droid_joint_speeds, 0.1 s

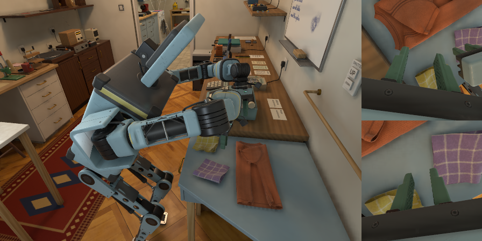R joints 142 -2 -111 90 108 -80 100, 454 38 830, 1 -18 -98, -24 -96 17, 26. L joints 117 49 -68 107 97 -82 17, 531 165 925, 14 -41 -90, -67 -71 22, 40. Torso joints 304. Base. Camera 424 -732 1459, -18 82 -55, 98 19 -4

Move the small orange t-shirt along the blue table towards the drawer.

[0.08, -0.03, -0.03, 0.16, -0.28, 0.15, 0.12, 0.76, 0.07, -0.17, -0.10, -0.20, -0.22, -0.08, 0.56, 0.63, 0.000, 0.000, 0.000, 0.00]
